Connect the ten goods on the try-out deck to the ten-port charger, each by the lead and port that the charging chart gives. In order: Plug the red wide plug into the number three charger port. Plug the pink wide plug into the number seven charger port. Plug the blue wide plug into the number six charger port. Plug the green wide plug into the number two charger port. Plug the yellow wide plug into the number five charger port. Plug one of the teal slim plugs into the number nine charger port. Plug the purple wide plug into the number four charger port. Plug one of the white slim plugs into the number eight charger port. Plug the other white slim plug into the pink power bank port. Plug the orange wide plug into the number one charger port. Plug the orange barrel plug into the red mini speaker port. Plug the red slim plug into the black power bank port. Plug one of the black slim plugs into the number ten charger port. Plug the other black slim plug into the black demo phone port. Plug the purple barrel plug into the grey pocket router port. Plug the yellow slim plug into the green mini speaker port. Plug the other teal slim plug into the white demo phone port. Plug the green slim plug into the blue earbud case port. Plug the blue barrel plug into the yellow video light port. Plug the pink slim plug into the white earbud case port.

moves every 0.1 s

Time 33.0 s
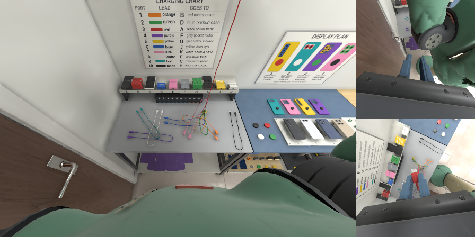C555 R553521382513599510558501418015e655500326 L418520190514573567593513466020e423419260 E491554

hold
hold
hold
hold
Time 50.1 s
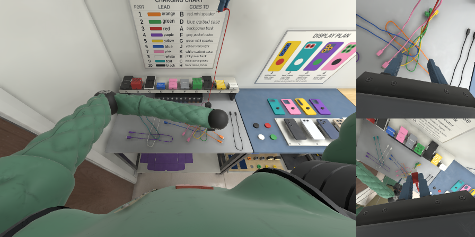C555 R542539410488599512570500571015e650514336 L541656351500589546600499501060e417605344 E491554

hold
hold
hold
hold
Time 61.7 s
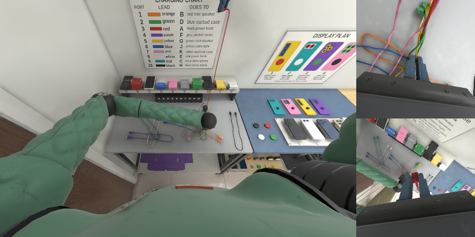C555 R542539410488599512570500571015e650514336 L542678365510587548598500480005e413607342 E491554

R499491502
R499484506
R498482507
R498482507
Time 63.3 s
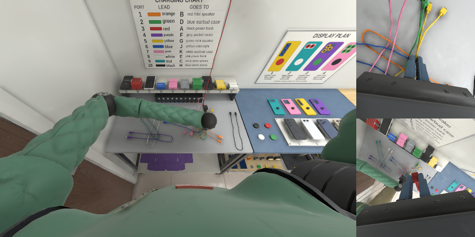C555 R542525418488599512570500571015e645508339 L542678365510587548598500480005e413607342 E491554

hold
hold
hold
hold
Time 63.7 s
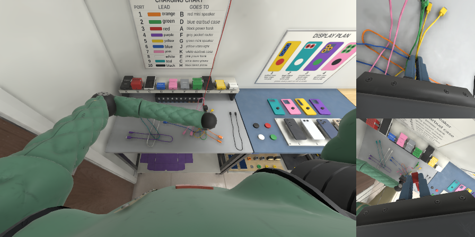C555 R542525418488599512570500571015e645508339 L542678365510587548598500480005e413607342 E491554

hold
L499504499
L499509499
L499507499
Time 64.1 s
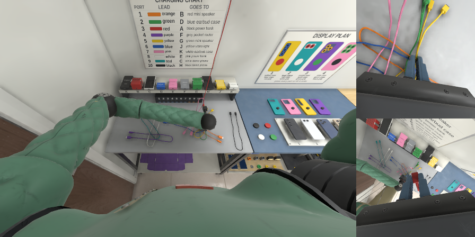C555 R542525418488599512570500571015e645508339 L542681365510587548598500480005e413608342 E491554

hold
hold
hold
L499488494501500500535
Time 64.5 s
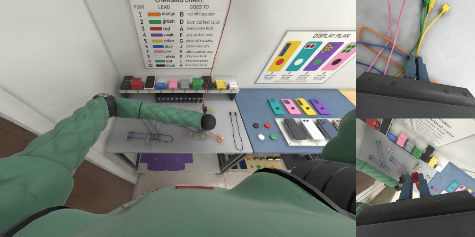C555 R542525418488599512570500571015e645508339 L542681365510587548598500480005e413608342 E491554

L498478490
L494473486500502500500
L488472484500504500500
L483473483500506500500e478487501
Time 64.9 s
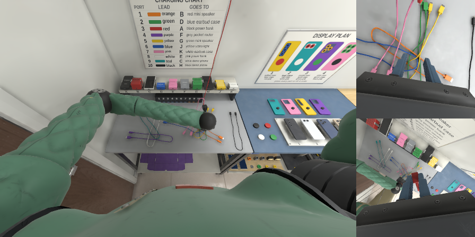C555 R542525418488599512570500571015e645508339 L539670359512587548597500476040e410603343 E491554

L480475483500508500500
L480478484501507500500
L483481485501505500500
L490489490500503500500
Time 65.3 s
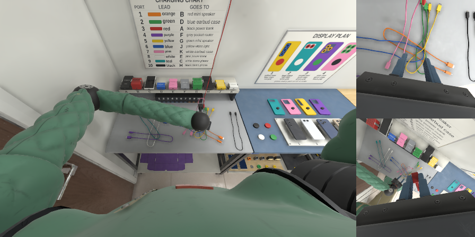C555 R542525418488599512570500571015e645508339 L532662353517586548594500467040e400597343 E491554

L497495496
hold
hold
hold
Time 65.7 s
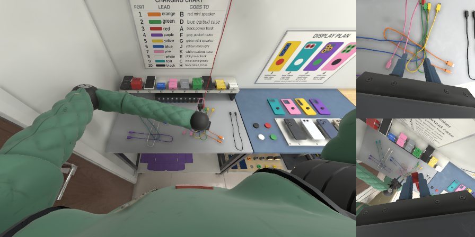C555 R542525418488599512570500571015e645508339 L532661353517586547594500466040e399596343 E491554

R498498498
L497502507500500500504
L496508521
L495514531
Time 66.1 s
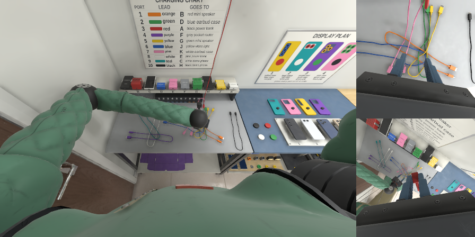C555 R542525418488599512570500571015e645508339 L531664359517586547594500466044e398596343 E491554

L495518534
L496522533
L498526530
L500525524e505513496
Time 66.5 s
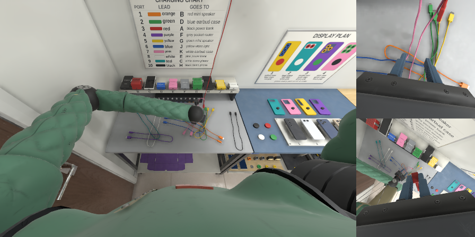C555 R542525418488599512570500571015e645508339 L530675373517587547594500466044e398597342 E491554

L501521518
L501514510
hold
L500500499
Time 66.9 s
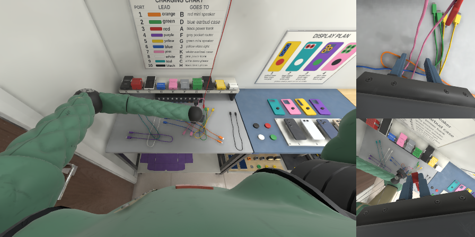C555 R542525418488599512570500571015e645508339 L530680377517587547594500466044e399601341 E491554

L499498499500500500495
hold
hold
L500499499500500500495
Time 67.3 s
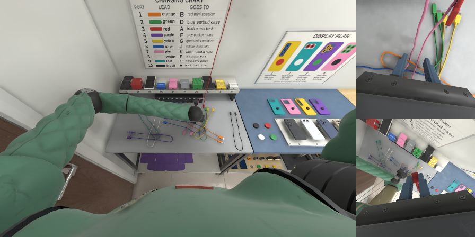C555 R542525418488599512570500571015e645508339 L530680377517587547594500466034e399601341 E491554

hold
L499498498500500500495
hold
L499498499500500499495
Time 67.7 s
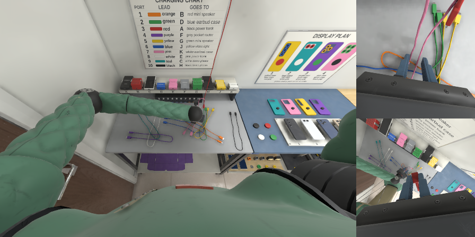C555 R542525418488599512570500571015e645508339 L530680377517587547594500466024e399601341 E491554

hold
L499499499500500500495
hold
L500499499500500500495
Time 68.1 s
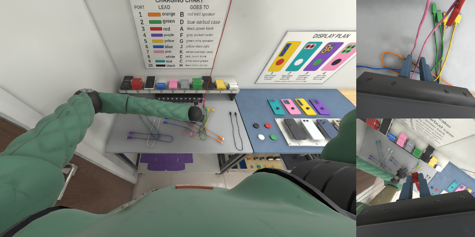C555 R542525418488599512570500571015e645508339 L530680377517587547594500466014e399601341 E491554

hold
L499498499500500500495
L499498499
L499498499501500500497
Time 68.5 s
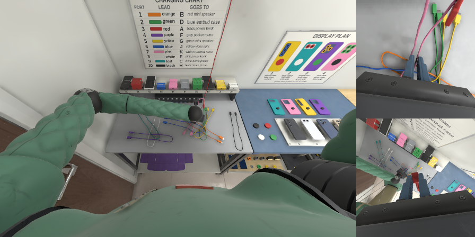C555 R542525418488599512570500571015e645508339 L530680377517587547594500466003e399601341 E491554

hold
L499499498500500500497
hold
hold
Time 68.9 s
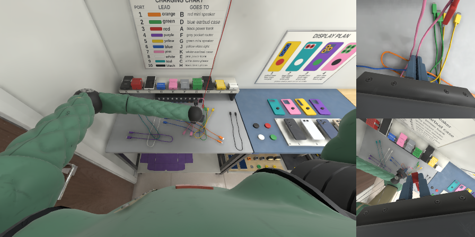C555 R542525418488599512570500571015e645508339 L530681377517587547594500466002e399601341 E491554

L500498499500500500505
hold
hold
hold
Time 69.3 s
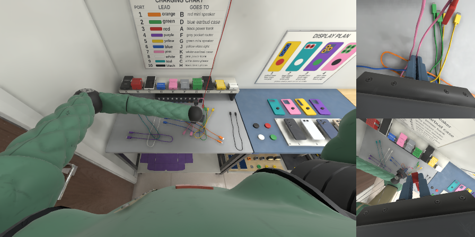C555 R542525418488599512570500571015e645508339 L530680377517587547594500466003e399601341 E491554

hold
hold
R497489497
R495480495
R494475494
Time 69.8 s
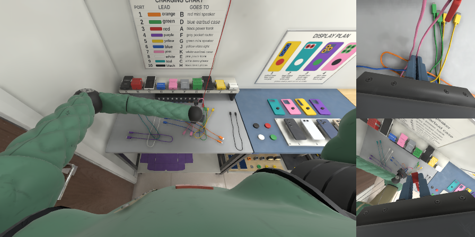C555 R542522417488599512570500571015e644506339 L530680377517587547594500466003e399601341 E491554

R494476493
R495477494
R496479495
R497486496
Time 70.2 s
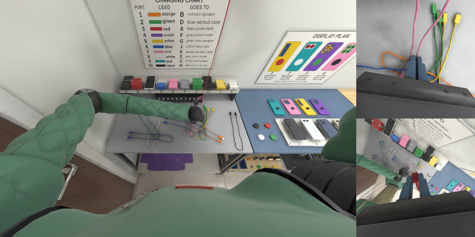C555 R540513416488599512570500571015e642503340 L530680377517587547594500466003e399601341 E491554

hold
hold
hold
hold
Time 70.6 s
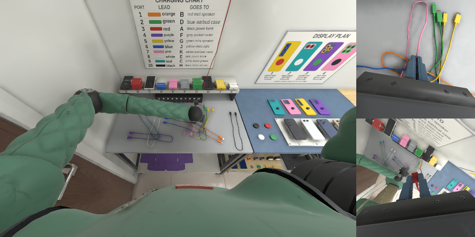C555 R540512415488599512570500571015e641503340 L530680377517587547594500466003e399601341 E491554

hold
hold
hold
hold
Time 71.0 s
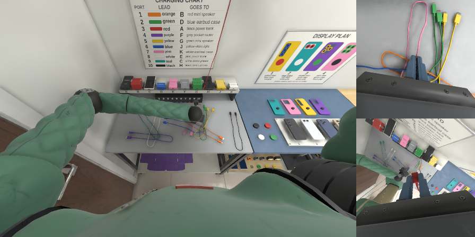C555 R540511415488599512570500571015e641502340 L530680377517587547594500466003e399601341 E491554

hold
hold
hold
hold
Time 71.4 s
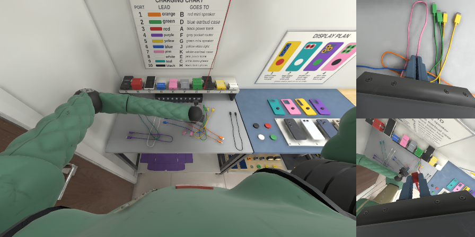C555 R540511415488599512570500571015e641502340 L530680377517587547594500466003e399601341 E491554

hold
hold
hold
hold
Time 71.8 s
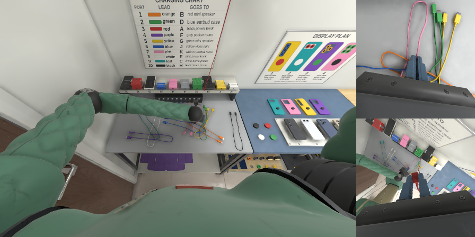C555 R540511415488599512570500571015e641502340 L530680377517587547594500466003e399601341 E491554

hold
hold
hold
hold
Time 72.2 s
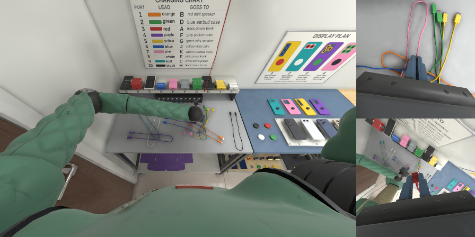C555 R540511415488599512570500571015e641502340 L530680377517587547594500466003e399601341 E491554

hold
hold
hold
hold
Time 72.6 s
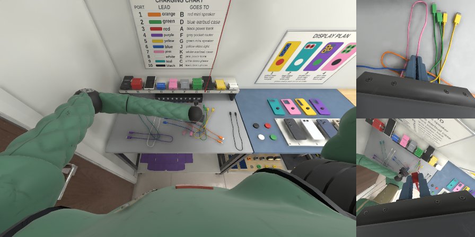C555 R540511415488599512570500571015e641502340 L530680377517587547594500466003e399601341 E491554

hold
hold
hold
hold
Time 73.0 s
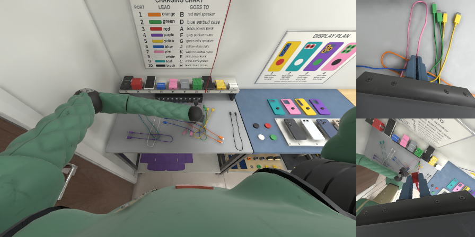C555 R540511415488599512570500571015e641502340 L530680377517587547594500466003e399601341 E491554

hold
hold
hold
hold
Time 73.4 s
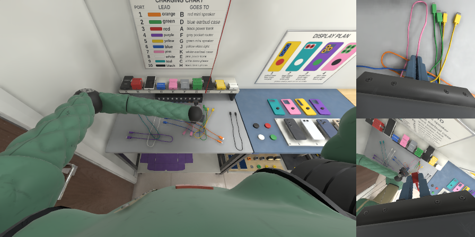C555 R540511415488599512570500571015e641502340 L530680377517587547594500466003e399601341 E491554

hold
hold
hold
hold
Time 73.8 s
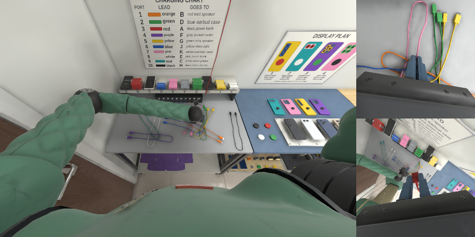C555 R540511415488599512570500571015e641502340 L530680377517587547594500466003e399601341 E491554

hold
hold
hold
hold
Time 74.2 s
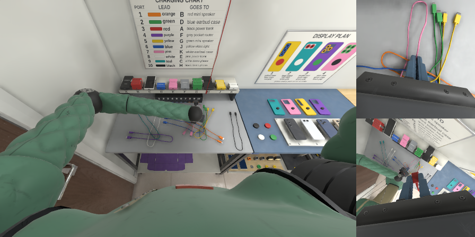C555 R540511415488599512570500571015e641502340 L530680377517587547594500466003e399601341 E491554

hold
hold
hold
hold
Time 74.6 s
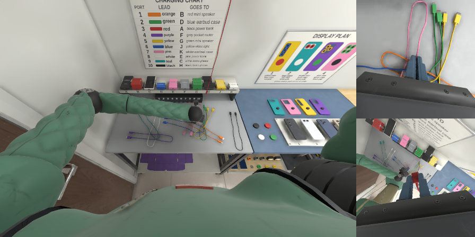C555 R540511415488599512570500571015e641502340 L530680377517587547594500466003e399601341 E491554

hold
hold
hold
hold
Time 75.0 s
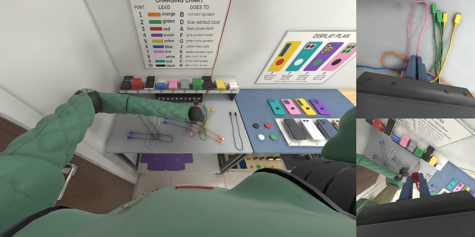C555 R540511415488599512570500571015e641502340 L530680377517587547594500466003e399601341 E491554

hold
hold
hold
hold
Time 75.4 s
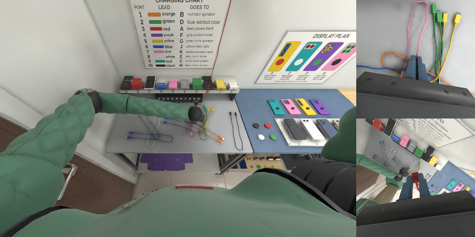C555 R540511415488599512570500571015e641502340 L530680377517587547594500466003e399601341 E491554

L498491494500500500527
L496482487
L493474479502501499500
L489471473503503499500
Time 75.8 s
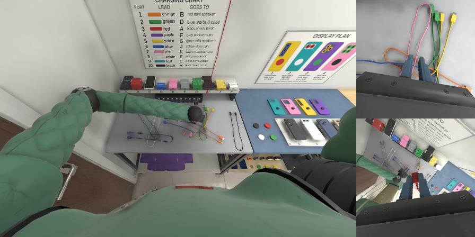C555 R540512415488599512570500571015e641502339 L529674372518586548594500466025e396598341 E491554

L485471470504504499500
L499499500500500500500
hold
hold
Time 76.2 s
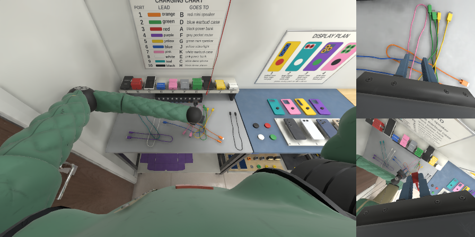C555 R539512416488599512570500571015e641502340 L528672370518586548594500465030e395598342 E491554

hold
hold
L518496496499502495510
L538495492497504491500
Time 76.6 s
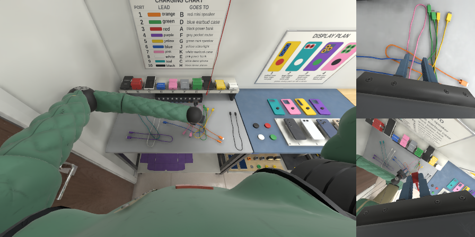C555 R539512415488599512570500571015e641502340 L531672370521585547593497464030e396598341 E491554

L549493487495505488500
L551492484494505487500
L553489481494506485500
L553488478493506484500
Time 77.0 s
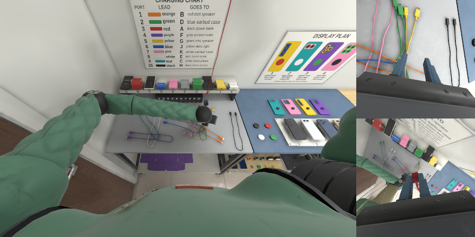C555 R540512415488599512570500571015e641503340 L553669364540583538588477458040e407605342 E491554

L551486474492505483500
L552482469490505482500
L553478465488505480500
L552475462487505478500
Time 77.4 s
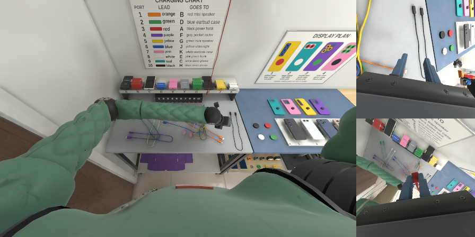C555 R539511415488599512570500571015e641502340 L575663352563574523575450458040e415614339 E491554

L551469458485504476500
L548464454483504476500
L543459453481504475500
L538454452479504474500
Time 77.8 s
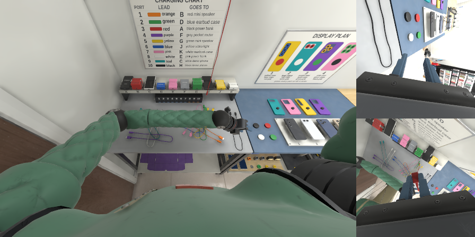C555 R539511415488599512570500571015e641502340 L596648335586552503550419470040e424627332 E491554

L531448453476503473500
L525442454474503472500
L516438457472504472500
L509436461471504472500
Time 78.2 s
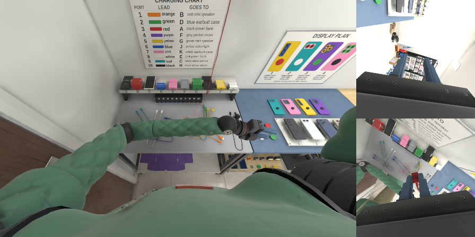C555 R539511415488599512570500571015e641502340 L607625316598513487513401503040e430640323 E491554

L501443471474503476500
L495451478477503480500e499453539
L492457485479502482500e498439549
L485453488475503480500e499445542
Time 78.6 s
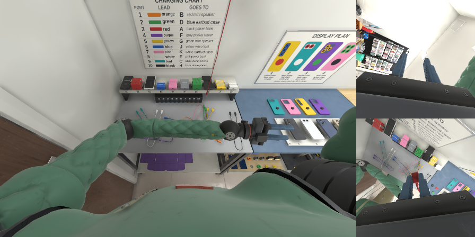C555 R539511416488599512570500571015e640502341 L607604308596477485484409537040e430633329 E491554

L478445489471504476500
L469444494468505474500
L462445500466506472500
L456452508466506472500
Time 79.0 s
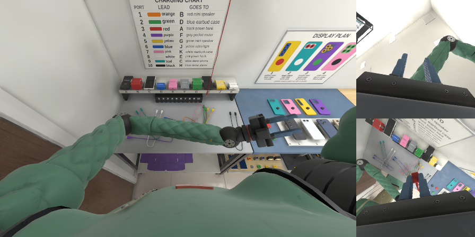C555 R539511415488599512570500571015e640502340 L595582307580440499460446574040e429631330 E491554

L453461513468505473500
R499499499 L464475511477503480500
L484489505490501491500
L497497500
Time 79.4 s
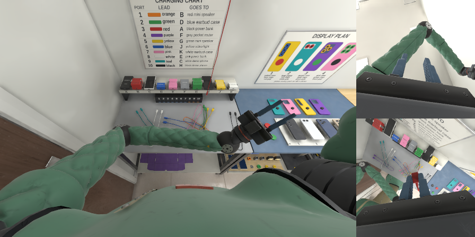C555 R539511416488599512570500571015e641503341 L582571311562424517455484588040e428642322 E491554

L499500499500500499500
hold
L499498498
Le500495505
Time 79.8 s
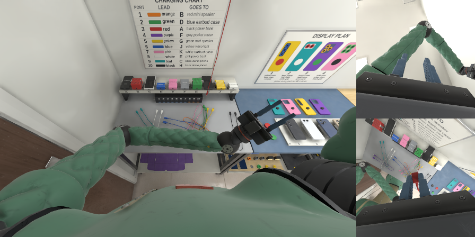C555 R539512416488599511570500571015e641503340 L582571311561423518455484588040e427642321 E491554

hold
L499499498
L495498500498500498500
L476491510486502489500
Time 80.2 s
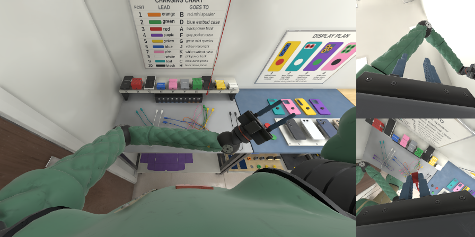C555 R539511416488599512570500571015e641502340 L581571311561423518455485588040e427642321 E491554

L454486520474504478500
L442490526469505472500e492536459
L437498529467504470500e492537453
L436509530468503470500e494537448
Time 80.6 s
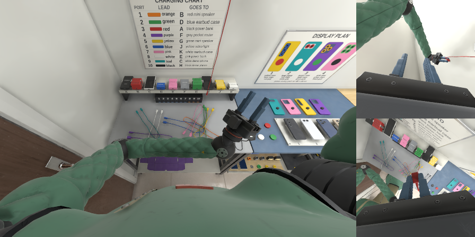C555 R539512416488599512570500571015e641502340 L559568322534420549465538586040e424656305 E491554

L436519529468502469500e495538443
L438529527469501469500e497535441
L439537523469499469500e499532438
L439548519468498468500e499530433
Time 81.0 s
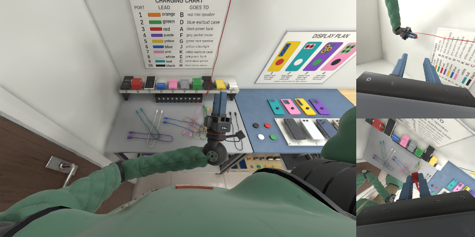C555 R540512416488599512570500571015e641503341 L533579334504442581494581559040e421671280 E491554

L440556514468496468500e500527430
L444561508470494470500e502522430
L448566501470493471500e503519430
L454569494471492472500e505514432
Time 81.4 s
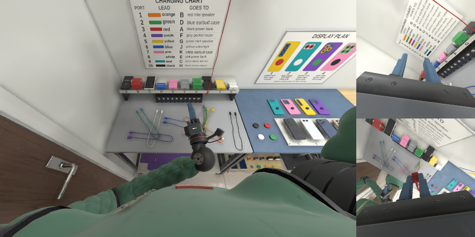C555 R540512416488599512570500571015e641503341 L510605339481486597532593520040e420681250 E491554

L458571488471491474500e506510433
L463572481472490476500e508506435
L467572475472489477500e509504436
L471570471473489479500e511500439
